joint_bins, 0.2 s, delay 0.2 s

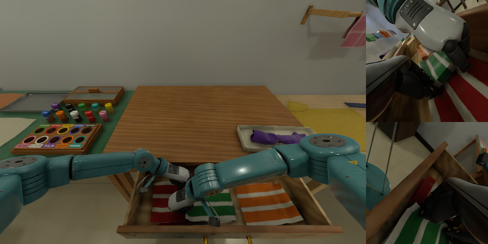R joints 81 23 -110 113 57 -48 10, 329 -4 732, -1 -19 -98, 1 98 -19, 0, tips 14 35 124, 21 49 125, 5 50 125. L joints 70 31 -96 94 97 -29 -47, 419 -5 732, 0 -22 -98, 1 98 -22, 0, tips 16 -37 125, 22 -51 126, 5 -50 125. Torso joints 245. Base. Head 0 42. Camera 177 0 1306, 74 0 -67, 0 -100 0

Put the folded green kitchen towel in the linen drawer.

128 128 128 128 128 128 128 0 127 123 131 129 133 130 128 132 129 128 128 128 128 128 128 128 0 128 134 132 129 123 131 127 124 129 128 128 128 128 128 128
